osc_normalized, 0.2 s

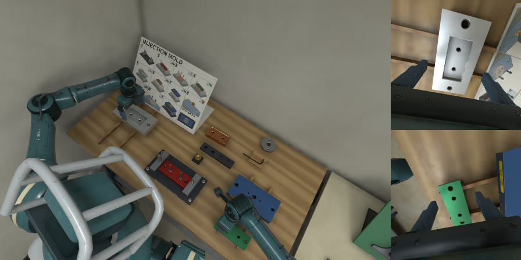R 294 -283 82, 1 1 -100, 97 -22 0, 76. L 542 291 99, 0 0 -100, 99 -16 0, 110. Base. Camera 29 -206 1042, 50 18 -85, 45 -89 7

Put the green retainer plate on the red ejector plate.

[-0.059, -0.164, -0.053, -0.001, 0.010, 0.081, -0.39, 0.000, 0.000, 0.000, 0.000, 0.000, 0.000, -0.99, 0.000, 0.000, 0.000]
